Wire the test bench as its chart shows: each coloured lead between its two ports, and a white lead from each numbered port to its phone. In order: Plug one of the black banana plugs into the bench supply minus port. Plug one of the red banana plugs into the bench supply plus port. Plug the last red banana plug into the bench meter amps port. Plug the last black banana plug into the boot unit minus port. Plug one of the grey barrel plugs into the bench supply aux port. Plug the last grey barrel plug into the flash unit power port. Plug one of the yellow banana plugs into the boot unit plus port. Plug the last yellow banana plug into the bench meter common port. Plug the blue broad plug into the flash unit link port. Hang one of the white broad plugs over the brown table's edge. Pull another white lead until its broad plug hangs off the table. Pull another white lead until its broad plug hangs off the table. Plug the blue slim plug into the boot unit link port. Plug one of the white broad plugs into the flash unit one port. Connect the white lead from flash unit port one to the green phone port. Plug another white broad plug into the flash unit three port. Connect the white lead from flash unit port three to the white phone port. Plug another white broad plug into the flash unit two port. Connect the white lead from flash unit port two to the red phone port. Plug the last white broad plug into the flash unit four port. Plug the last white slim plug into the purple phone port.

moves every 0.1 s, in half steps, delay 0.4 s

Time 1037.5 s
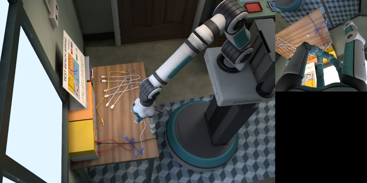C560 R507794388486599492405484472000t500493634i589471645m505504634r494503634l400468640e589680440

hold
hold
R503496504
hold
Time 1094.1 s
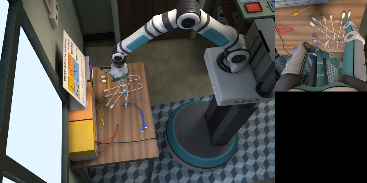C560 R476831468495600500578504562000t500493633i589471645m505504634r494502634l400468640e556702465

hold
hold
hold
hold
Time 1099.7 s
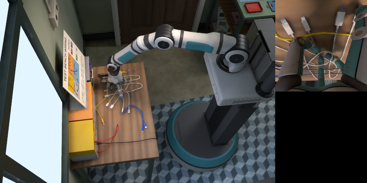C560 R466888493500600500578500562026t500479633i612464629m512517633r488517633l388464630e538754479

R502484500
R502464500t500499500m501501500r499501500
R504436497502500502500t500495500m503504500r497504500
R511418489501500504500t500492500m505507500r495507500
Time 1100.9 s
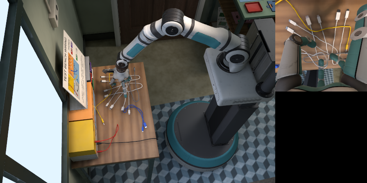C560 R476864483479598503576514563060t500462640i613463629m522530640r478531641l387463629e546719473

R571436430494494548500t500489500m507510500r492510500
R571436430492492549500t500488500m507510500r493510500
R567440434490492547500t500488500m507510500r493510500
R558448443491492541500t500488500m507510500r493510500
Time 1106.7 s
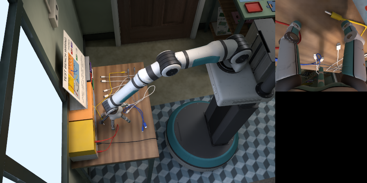C560 R471882434506597525519474595158t500410647i586472646m553573647r447573647l414472647e540752439

R551498476
R550498472500500500500
R546498467
R543496463
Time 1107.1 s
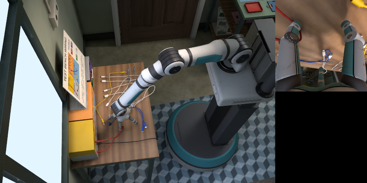C560 R482882431505597525520475595158t500410647i586472646m553573647r447573647l414472647e541745436

R537494460
R533494458
R526496457
R519496458
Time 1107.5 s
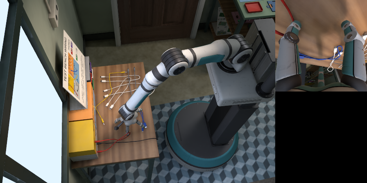C560 R493882423505597525519475595158t500410647i586472646m553573647r447573647l414472647e545738430

R517486464
R512470471
R508446483
R504426497
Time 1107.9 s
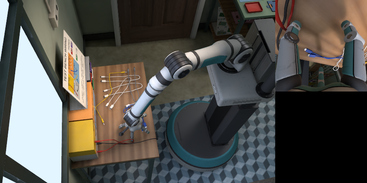C560 R499882413505597525519474595158t500410647i586472646m553573647r447573647l414472647e548737424

R502428500
R502448502
R502472502
hold
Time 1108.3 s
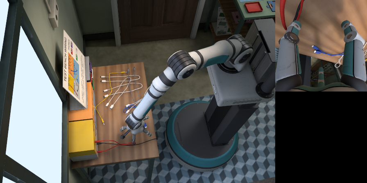C560 R500874409505597525520475595158t500410647i586472646m553573647r447573647l414472647e550732422

hold
R510500501496490500500i499500501l501501500
R518502500490476497500t500504500i495502501m498497500r502497500l504502500
R534504498484454496500t500508500i492503500m495494500r504494500l507503500
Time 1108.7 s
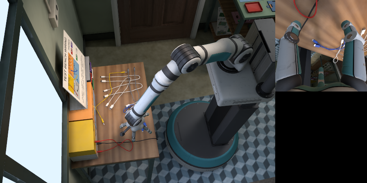C560 R500864409505597525519475595158t500410647i586472646m553573647r447573647l414472647e553723424

R547508496478434495500t500510500i490503500m494492500r506492500l509503500
R553508495476428497500t500510499i491503499m494491499r506492499l510503499
R551508496478430501500t500508499i491503499m494491499r506492499l510503499
R549510496481430504500t500506500i490503500m494491500r506492500l510503500
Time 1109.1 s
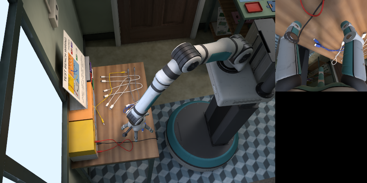C560 R503865409504598521507479598158t500412647i583473647m552571647r448571647l417473647e553722424

R549510496485432506500t500505500i490503500m494492500r506492500l510503500
R549508496489432511500t500506500i489503500m493491500r507491500l510503500
R553510497492424515500t500507500i489504500m493491500r507491500l511504500
R559512493496414520500t500508500i489504500m493491500r507491500l511504500
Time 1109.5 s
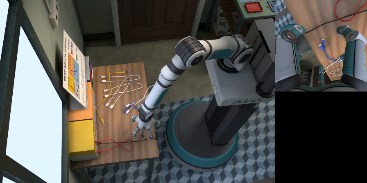C560 R515868407497600503449495586131t500425646i569478647m543558646r457559647l431478646e557714426

R555510493500420520500t500508500i489504500m493491500r506491500l511504500
R545508496502436518500t500508500i489504500m493490500r507490500l511503500
R539508497502446516500t500509500i489504500m493490500r507490500l511503500
R539508497504444517500t500509500i488504500m493490500r507490500l512503500
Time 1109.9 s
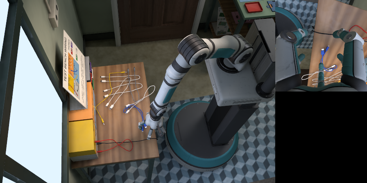C560 R526870405487599493411492544109t500433647i557482647m535548647r465549647l443482647e560711425

R543508495508438519500t500509500i488503500m493490500r507490500l512504500
R545508496511434524500t500510500i488503500m493490500r507490500l512504500
R545510496515430526500t500511500i493502500m496495500r506491500l510504500
R547514496521426529500t500511500i495502500m497496500r503496500l505502500
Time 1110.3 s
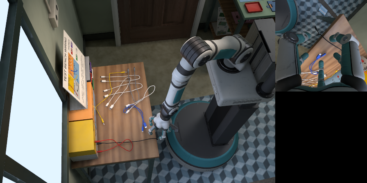C560 R534872403479597487402479500084t500444647i544486647m527537647r472538647l455485647e562711421

R547524496525424529500t500511500i496501500m498497500r503497500l504501500
R542538499527424530500t500511500i497501500
R532552504527432528500t500504499i492503498m495493498r505493498l508502498
R519562506524448521500t500501500i499500500m499499500r500499500l501500500
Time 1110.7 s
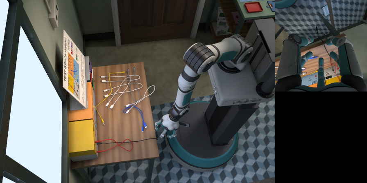C560 R542874402470594484417466455062t500455647i534489647m521529647r479529647l467489647e564713416

R511566509518462514500t500502500l499500500
R505568511515472512500i503499501
R501568510513478512500
R501568510513480512500i501500500
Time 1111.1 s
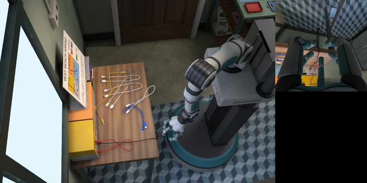C560 R550884402459590483460466415048t500465646i529491646m518525646r482525646l471490646e566725405

R501568512513478512500
R501568512513478512500
R501560510511482511500
R501546508507486509500
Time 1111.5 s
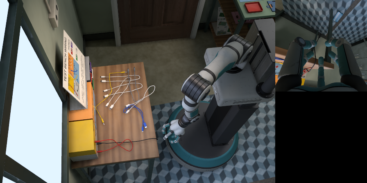C560 R550899404454588484482473405049t500467647i531490647m519526647r481526647l469490647e564743399

R501528506505492507500
hold
R502500500
hold
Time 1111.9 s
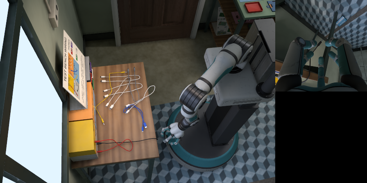C560 R550915406449585484500482402049t500467647i531490647m519526647r481526647l469490647e564763398

R502498502
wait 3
R492500497496506500500t500503500i497501500m498497500r502497500l503501500
R481504492490514497500t500501500i499501500m499499500r501498500l501500500
R467508486485524494500t500507497i490504496m494491496r507491496l510503496
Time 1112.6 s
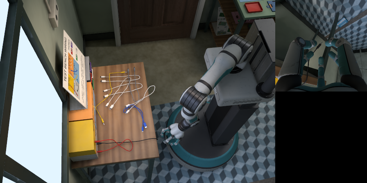C560 R550916406448584485501483401049t500467647i531490647m519526647r481526647l469490647e565765397

R458508481480530496500t500501500i499500500m499499500r501499500l501500500
R464506483482526496500t500502500i497501499m498498499r502498499l503501499
R477504491486518496500t500508497i489503495m493490495r507490495l511504495
R488502497t500499501i501500501m501501501r500501501l499500501
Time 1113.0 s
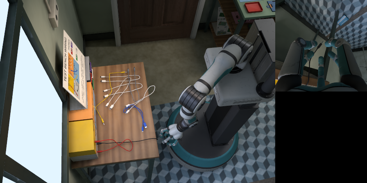C560 R546917404448584484491476403043t500470646i528491646m517524646r483523646l472491646e563765399

R498500500498502500500t500501500i499500500m500499500r501499500l500500501
Rt500505499i494502498m496495498r504495498l506502498
Rt500499501i503499502m502503502r497503502l497499502
Rr497504502
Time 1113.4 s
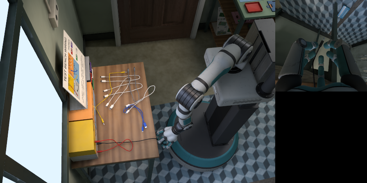C560 R540919401448584484476468408028t500476644i520493643m512517643r488516643l480493643e561765401

hold
hold
hold
R496506500500500502500
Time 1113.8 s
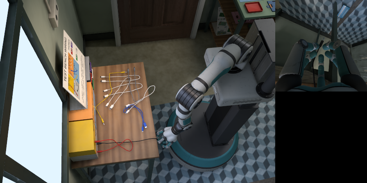C560 R540919401448584484476468408033t500474646i523493645m514519645r486519646l477492646e561766401

R490514499501500504500
R486522496501500504500
R485526494501502506500
R483528494501502506500
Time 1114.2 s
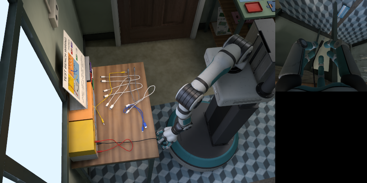C560 R540919401448584484477468408039t500472647i526492647m516522647r484522647l474492647e561766401

R482528496501500506500
R484524496501500506500
R488518497
R494508499500500502500
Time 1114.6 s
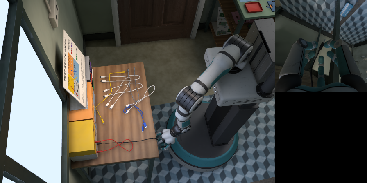C560 R536924400445582485477468408039t500472647i526492647m516522647r484522647l474492647e562771401

R500502502500500502500
hold
R502498500
hold
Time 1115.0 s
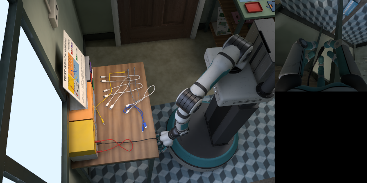C560 R533930399442580485478468408039t500472647i526492647m516522647r484522647l474492647e563778402

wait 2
R504496502t500504500i497501500m498497500r502497500l504501500
R506494503t500505500i495502500m497496500r503496500l505502500
Rt500505500m497496500l505502500
Rt500505500i495502500m497496500r503496500l506502500
Rt500505500i495501500m497496500r503496500l505502500
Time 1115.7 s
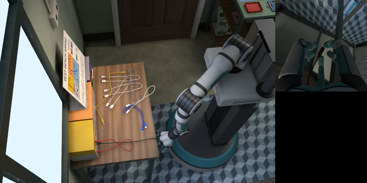C560 R533930399442580486478468408039t500472647i526492647m516522647r484522647l474492647e563778402

Rt500505500i495501500m497496500r503496500l506502500
Rt500505500i495502500m497495500r503496500l506502500
Rt500505500i494502500m497495500r503496500l506502500
Rt500505500i494502500m496495500r503495500l506502499
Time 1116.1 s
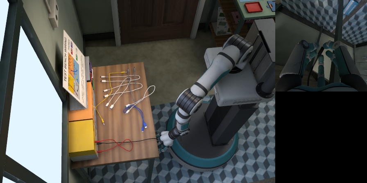C560 R533929399442580486478468408029t500478647i521493647m513518647r487518647l479493647e563778402

Rt500505500i494502499m496495499r500499499l501501499
Rt500505500i494502499m496495499
Rt500505500i499500499m498498499
Rt500506499m500499499l500501499
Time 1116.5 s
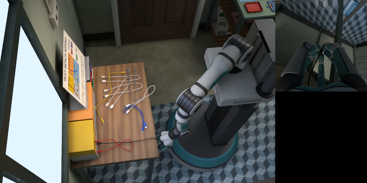C560 R533929399442580486478468408017t500484647i516495647m510513647r490515647l485495648e563778402

Rt500503498i496501498m498496498r502497499l504502498
Rt500507495i488503494m493489493r506491495l511504494
Rt500511493i482505490m489484489r510485491l517505490
Rt500513492i481506488m488483487r510485489l518506489
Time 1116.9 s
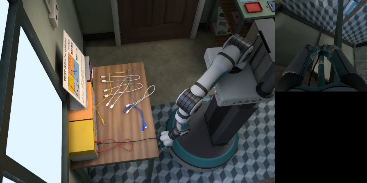C560 R533929399442580486478468408011t500489648i512496647m507510648r490514647l485495647e563778402

hold
R502496500r509487491l516507490
R510488501
R522474503
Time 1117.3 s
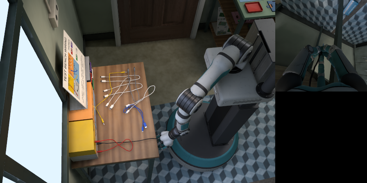C560 R533929399442580486478468408008t500491646i510497646m506509647r492512646l487495646e563778402

R538448505498502500500
R548424506496506500500m490483487
R536400504493512495500m489483487r509486490l517507489
R516382504487520492500
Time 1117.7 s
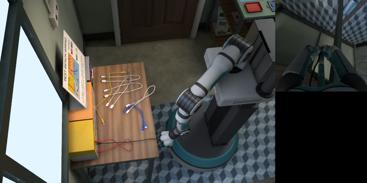C560 R535928399442580485478468408007t500491646i509498646m505509647r492512645l488495646e564775400

R502374502481528494500
R498374504475532493500
R491384507465548492500
R484398512453566492500
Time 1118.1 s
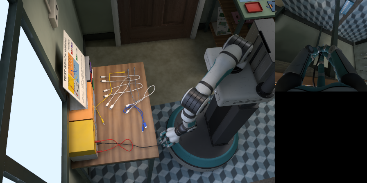C560 R542913400443581486473465410007t500491646i509498646m506509647r492512645l488495646e567762396

R480422518446576493500
R479444520444580493500
R479458520442582493500
R479462522440582493500
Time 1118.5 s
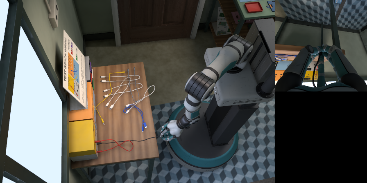C560 R541884401444581485444449434007t500491646i509498646m506509647r492512645l488495646e567730401

R479464522440580493500
R479464520440578495500
R481464520440578495500
R481464522438578494500
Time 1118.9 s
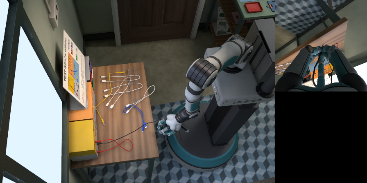C560 R536872404440579486420440502007t500491646i509498646m506509647r492512645l488495646e567721407

R477464521438578496500
R475466523438576498500
R465468524438574498500
R449474524437570500500
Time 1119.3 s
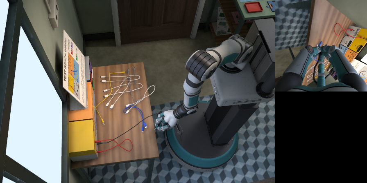C560 R532866408437577488435457563007t500491646i509498646m506509647r492512645l488495646e566716411

R428486525451554504500
R412498523469534504500
R407508521485518506500
R407512521495508507500
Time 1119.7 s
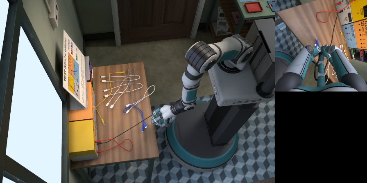C560 R524858413432573490489504599007t500491646i509498646m506509647r492512645l488495646e564710419

R409514519499502508500
R409514519499498508500
R409514519499498510500
R407514519501498510500
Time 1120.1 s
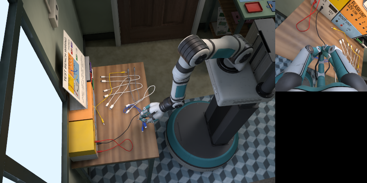C560 R505858417428569492512524596007t500491646i509498646m506509647r492512645l488495646e556714428

R409518517501496510500
R413522515501496508500
R424526511501498506500
R437530506501498504500
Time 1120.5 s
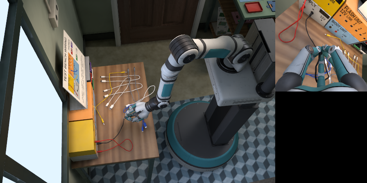C560 R486861421424565491510526596007t500491646i509498646m506509647r492512645l488495646e550720433

R447536502
R452540500
R454542498500500502500
R456542497
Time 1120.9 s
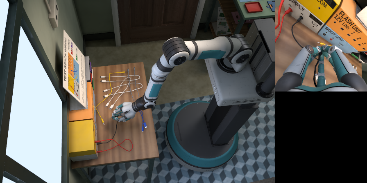C560 R465867423421560490507525597007t500491646i509498646m506509647r492512645l488495646e543734438

R464534498
R474524499
R488512501
hold
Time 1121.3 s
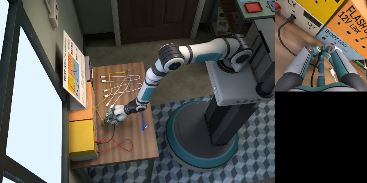C560 R455876423420559490506525597007t500491646i509498646m506509647r492512645l488495646e541743439

hold
hold
hold
hold
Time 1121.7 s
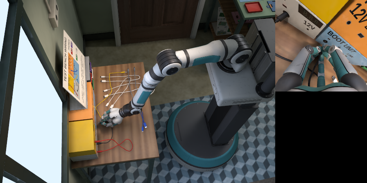C560 R449882422420559490506525597007t500491646i509498646m506509647r492512645l488495646e539752439

hold
R500496502
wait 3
R500498502499500508500
R498500502498500516500
R498504504498500518500
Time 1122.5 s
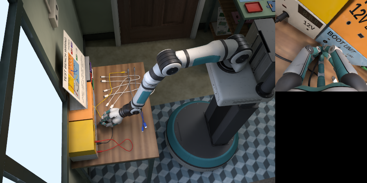C560 R449882422420559490506525597007t500491646i509498646m506509647r492512645l488495646e539751439

R496502503498500518500
R496502503498498518500
R496500501498498516500
R496500501497500510500
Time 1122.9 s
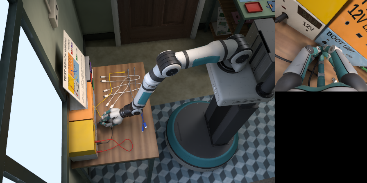C560 R448882422415552489504526596007t500491646i509498646m506509647r492512645l488495646e539755439

R494498501
R488496501500500502500
R484496500
R482496500
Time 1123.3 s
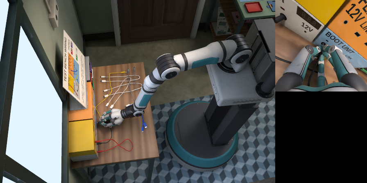C560 R447882422410543488500528596007t500491646i509498646m505509647r492512645l488495646e539760440

R478494499
R478494499
hold
hold
